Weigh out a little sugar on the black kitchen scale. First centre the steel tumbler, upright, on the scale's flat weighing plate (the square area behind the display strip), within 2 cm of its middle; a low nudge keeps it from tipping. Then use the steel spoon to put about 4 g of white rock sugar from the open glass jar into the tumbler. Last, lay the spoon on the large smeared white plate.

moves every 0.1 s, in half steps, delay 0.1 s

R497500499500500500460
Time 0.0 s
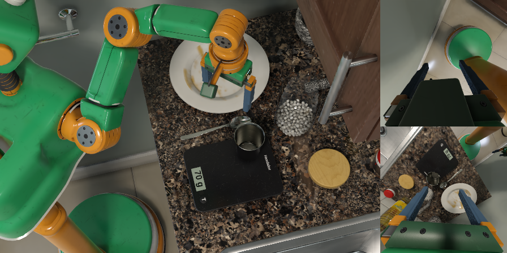C565 R506742379501600501415500552080e461699393 L365898408505600507572501431080e355788397

R497506503497500503500
R497516510490500508500 L497500499
R498534522481496513500e510522515
R497552537473490519500e516534520
R499564548470480522500
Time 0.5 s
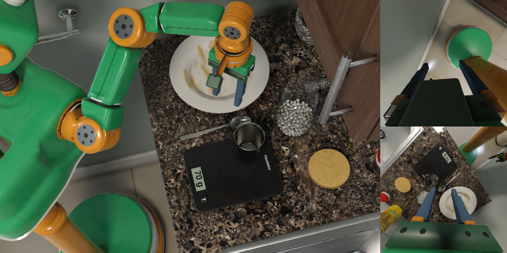C565 R506747382493599490414499550040e462702395 L365898408505600507572502431080e355788397

R501570553473470519500
R506574549475462514500
R513576540476458509500
R520578525478456504500
R527584509477456500500
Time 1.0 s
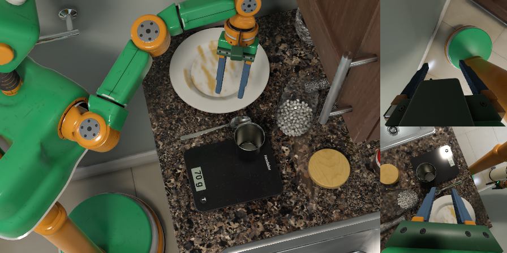C565 R507765394486591461403496525040e468718401 L365898409505600507572502431080e355788396

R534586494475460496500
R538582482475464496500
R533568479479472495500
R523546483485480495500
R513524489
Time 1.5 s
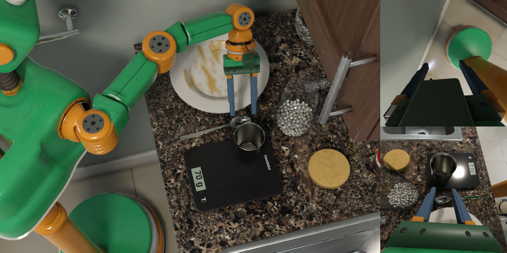C565 R517789392506578438401499490040e470736403 L365898408505600507572502431080e355788396

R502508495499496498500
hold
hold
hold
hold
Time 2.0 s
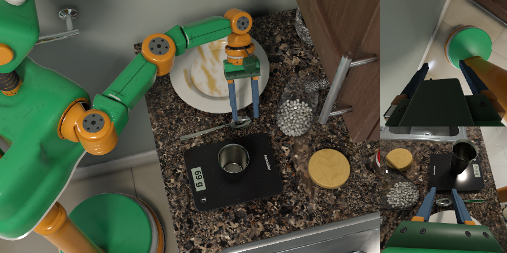C565 R518791391509577436401500487040e470738403 L365898408505600507572501431080e355788396

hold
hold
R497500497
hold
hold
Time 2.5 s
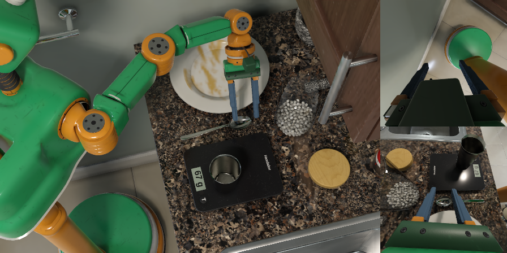C565 R518791391509577437401500487040e469738403 L365898408505600507572502431080e355788396

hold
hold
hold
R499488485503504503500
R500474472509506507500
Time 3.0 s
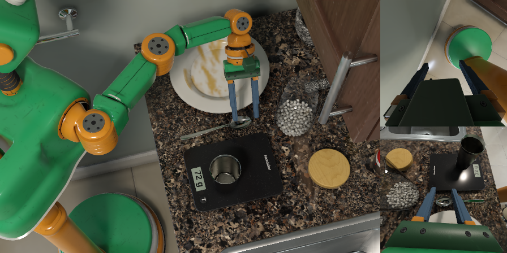C565 R518790391508577437401500487040e469738403 L365898408505600507572501431080e355788396

R500460453515510511500
R496448433522516513500e511442489
R491446418526518514500e518432480
R484452412530520512500e519428470
R478462408534520506500e521436464
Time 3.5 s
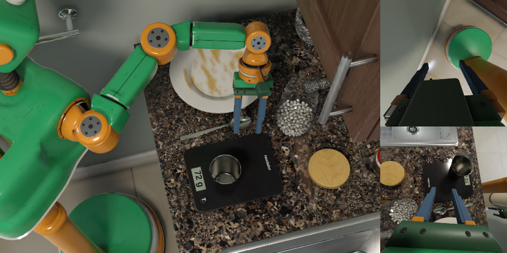C565 R518780377493587451400491497040e472725401 L365898408505600507572501431080e355788396

R473474404537520503500e522440456
R464488404538522499500e525438442
R459500408541522495500
R455514414541522491500
R454528423542522486500
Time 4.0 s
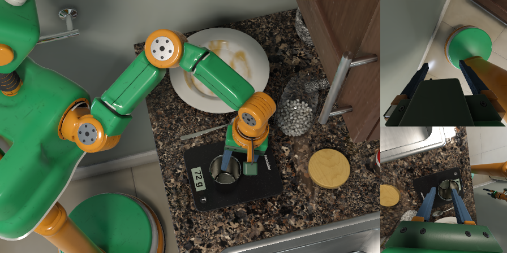C565 R509774350487599495402488515040e478707386 L365898408505600507572502431080e355789396

R454540440541524483500
R457546458538526482500
R466550483533528479500
R478548504528528479500
R489536515518522485500
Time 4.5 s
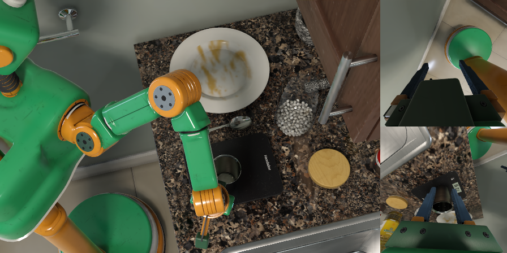C565 R500785338506595531406495533040e483699359 L365898408505600507572502431080e355789396

R493524515509514490500
R495512510502508495500
hold
hold
hold
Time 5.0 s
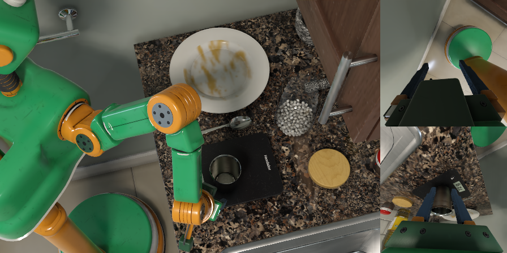C565 R499791341519590538410500544040e483699351 L365898408505600507572502431080e355789396

hold
hold
R499500503
hold
R499498503
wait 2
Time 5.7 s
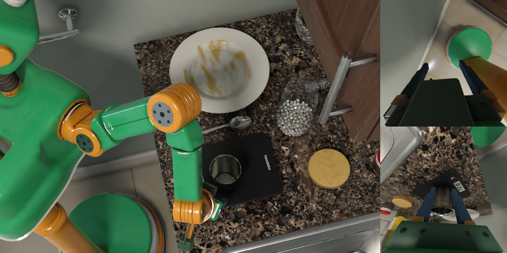C565 R499791341519591538410500544040e483699352 L365898408505600507572502431080e355789396

R500512506
R505524513
R508538521
R509546524
R509542524
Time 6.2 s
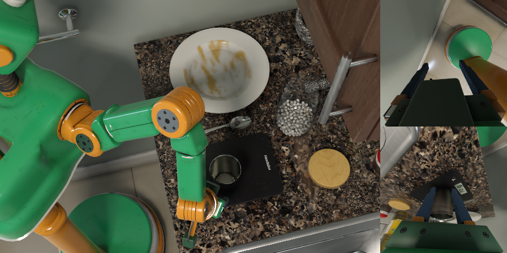C565 R500797344518591538410500544040e484701350 L365898408505600507572502431080e355789396

R511532524
R509516524
R509504524
R512500521
R516500520
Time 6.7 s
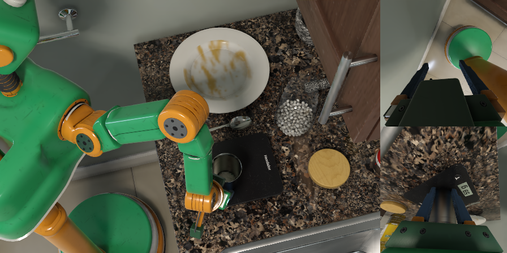C565 R503803350518591538410500544040e486704350 L365898408505600507572502431080e355789396

R518498519
R518498519
R517500517
R517500517501500497500
R518498519
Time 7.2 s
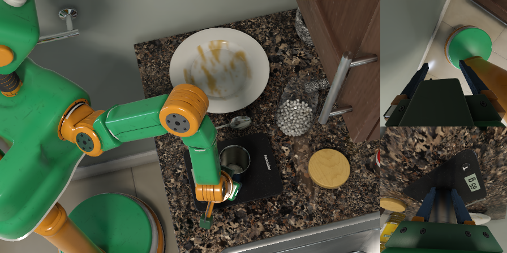C565 R508803355518591538410500544040e487704352 L365898408505600507572502431080e355789396

R517498517
R514498514
R510498509
R503496501
R495488491500500500500
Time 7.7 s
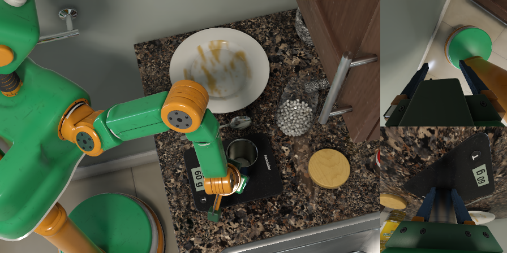C565 R512803359519591538410500544040e487704354 L365898408505600507572502431080e355789396

R485474478
R481464466
R482466468
R485474478
R491486488
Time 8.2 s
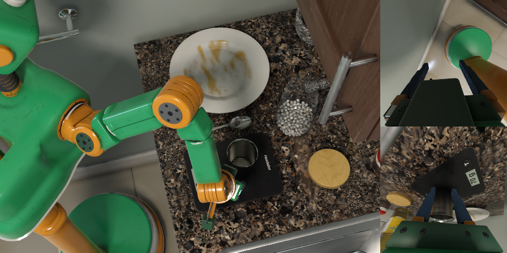C565 R509795352519590538410500544040e484701355 L365898408505600507572502431080e355789396

hold
hold
hold
R486490492503504501492
R474478482505508502500
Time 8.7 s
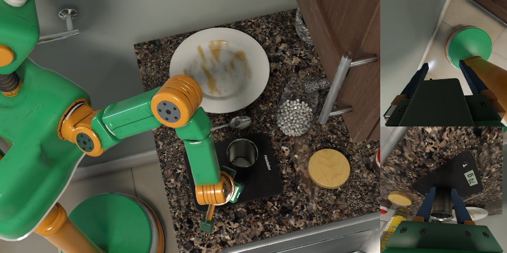C565 R508794351519590538410500544036e484700355 L365898408505600507572502431080e355789396

R461464470508514504500e493490498
R449450459508520505500e493490503
R443436455508522504500e484482502
R443428455504524500500e484484508
R446420458497526497500e485484527
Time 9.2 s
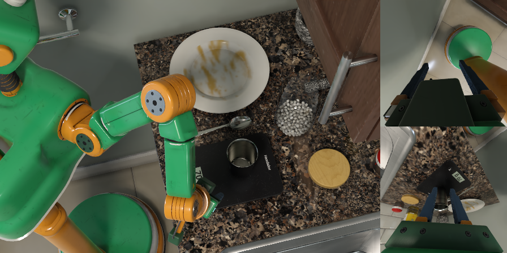C565 R498783342523588541418495557032e480696355 L365898408505600507572502431080e355788396

R453410464488526496500
R462404473476524494500
R471402481467522491500
R482404492458518490500
R492410501452514490500
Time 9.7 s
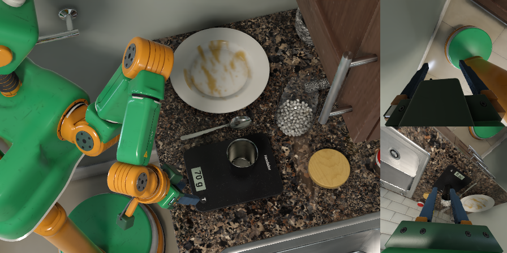C565 R486755332539591515436515575032e472691370 L365898408505600507572502431080e355788396

R500422511450508491500
R506434517448502492500
R510444522449500494500
R511452524449498495500
R512462526450494497500
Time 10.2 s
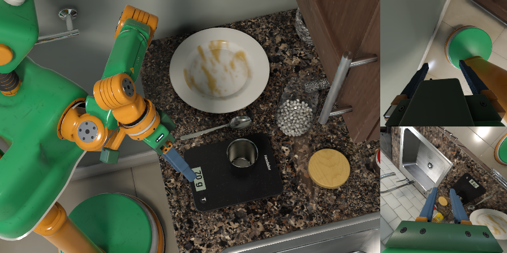C565 R487736337546583469442554561032e463707398 L365898408505600507572502431080e355788396

R513470529451492499500e493600539
R514476531451490501500e508606522
R516482532449488502500e500606511
R515488535449486502500e491606503
R514494537449484502500e488604492
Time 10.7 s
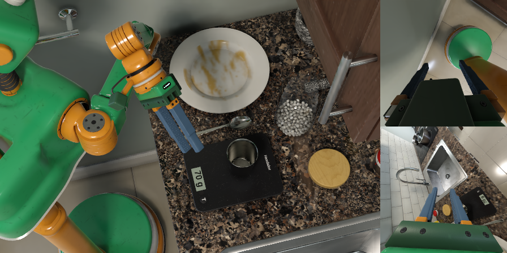C565 R491729346550560438439575524032e461734408 L365898408505600507572502431080e355789396

R512502538448482504500e478604482
R513510540449480506500
R512518543451476506500
R509526541453474505500
R508534540455474506500e472588436
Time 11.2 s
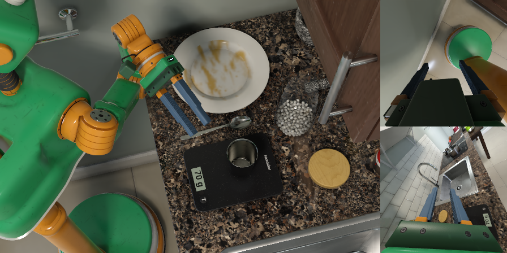C565 R493731356560531426437575480032e453763402 L365898408505600507572501431080e355788396

R506540540456472508500e480578424
R506548540457470510500
R504554539460468508500
R499562539462466508500
R496570540463464510500e449534397
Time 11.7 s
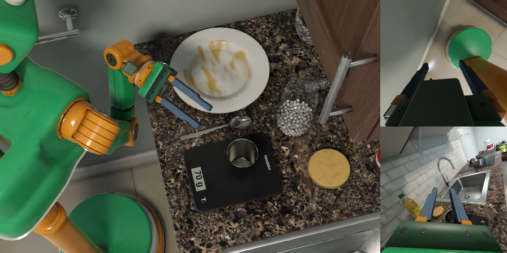C565 R495744368580503440447552433032e444784380 L365898408505600507572501431080e355788396

R494578541466462511500e439518393
R491584540467460510500e440504390
R487592539468456512500e454492389
R484600536471454513500
R481606535473452512500
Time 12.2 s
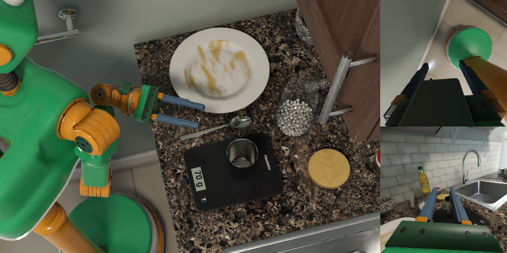C565 R492767380597495474476521405032e430788350 L365898408505600507572501431080e355788396

R478608534477452513500
R475606531480454514500
R475600524483458513500
R481576518489470511500
R487550511492480507500
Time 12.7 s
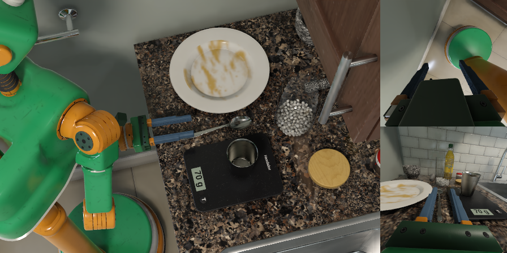C565 R485795387599501517517502401032e435782329 L365898408505600507572501431080e355788396

R494524507495490504500
hold
hold
hold
hold
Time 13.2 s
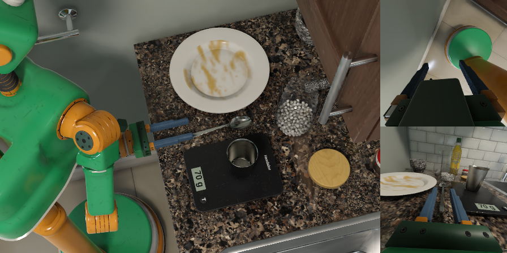C565 R484799389597504523523500403032e437781327 L365898408505600507572501431080e355788396

hold
R503500501
hold
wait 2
R503510501
R506520500
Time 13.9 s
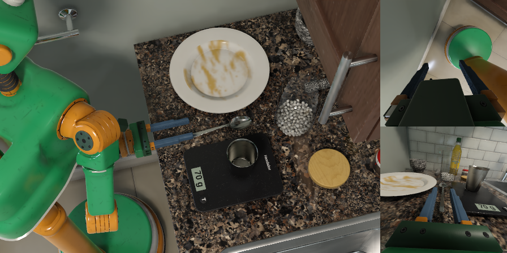C565 R484799389597504523523500403032e437781327 L365898408505600507572501431080e355788396

R509530501500502500500
R511536500
R508532499
R504524500
R503518501
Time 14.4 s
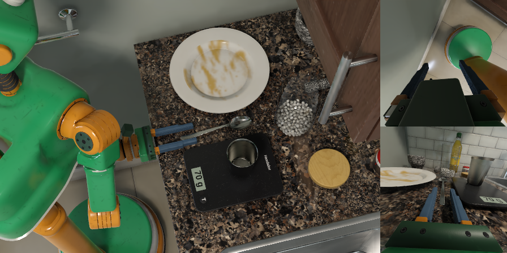C565 R486807389597504522522500403032e438783330 L365898408505600507572501431080e355788396

R503516501
R502512499
R502512499
hold
hold
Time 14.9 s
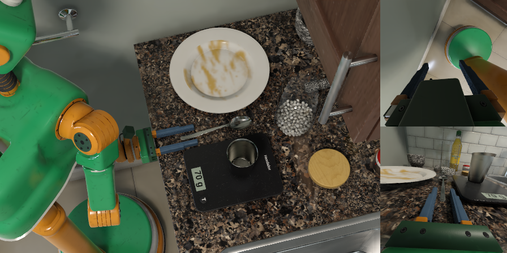C565 R486809389597503522522501403032e438783331 L364898408505600507572501431080e355788396

R503506501496500501468
R503502501
R502500499
L502500499
hold
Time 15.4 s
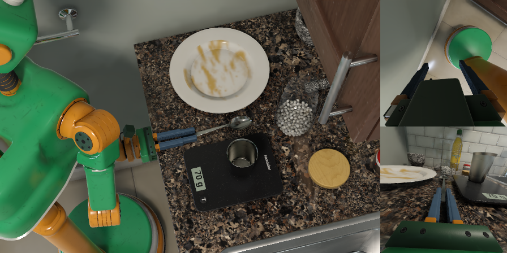C565 R487809389597504522522501403012e438783331 L365898408505600507572501431080e355789396

hold
hold
R500490500
R500476500
R503456503499504496500
R509436507499510492500
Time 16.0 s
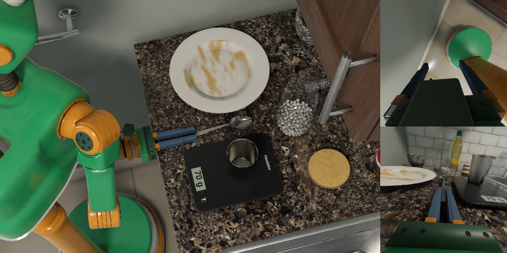C565 R487807389597505522522500403012e438783330 L365898408505600507572501431080e355789396

R518418513500518487500
R528406517498526484500e493522550
R538398516499532479500e498528569
R545394511501536480500e503526582
R551398506503536486500e512520589
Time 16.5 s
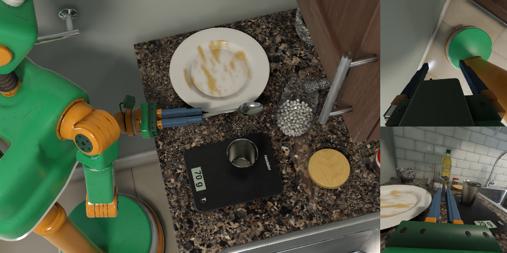C565 R493784392600495502502497400012e435787339 L365898408505600507572501431080e355789396

R556402502506532493500e523512596
R559412504508526504500
R560424507511520511500
R555440511510510520500
R548454514509502529500
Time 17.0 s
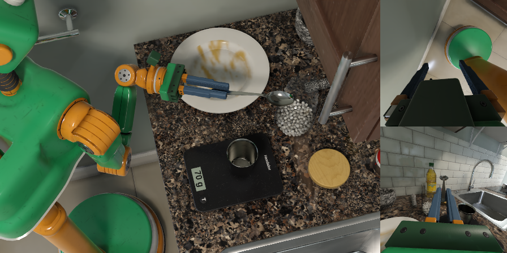C565 R509759393596496474474502403012e441789367 L365898408505600507572501431080e355789396

R539468518508494533500e541464581
R532476522510490537500e546456572
R526484524506486540500e535446572
R520490525506482538500
R512492521505484530500
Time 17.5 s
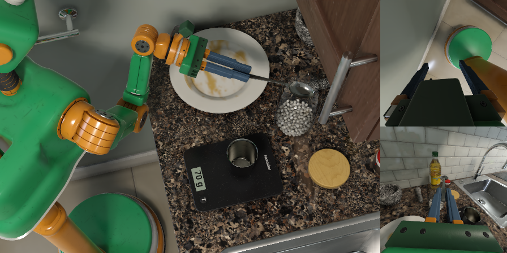C565 R519751399594527479477501403012e450777390 L365898408505600507572501431080e356788397

R505494513503490520500
R500496506502494510500
hold
R499500498
hold
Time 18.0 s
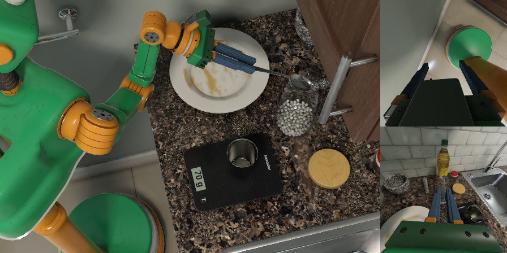C565 R521750403588546490488500401012e453769397 L365898408505600507572501431080e356788397

hold
hold
R497500497
R496500495
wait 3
R503502497500500504500
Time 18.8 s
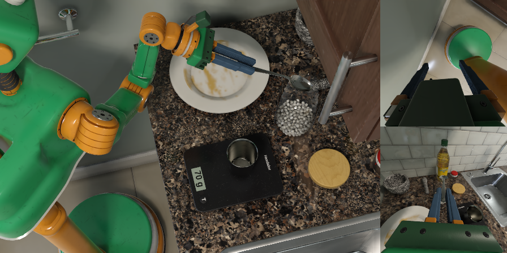C565 R521750403588546490488500401012e453770397 L365898408505600507572501431080e356788397

R509506497502500510500
R518512496503502520500
R525516493504502528500
R529518491506500532500
R531520491506500532500e529446519
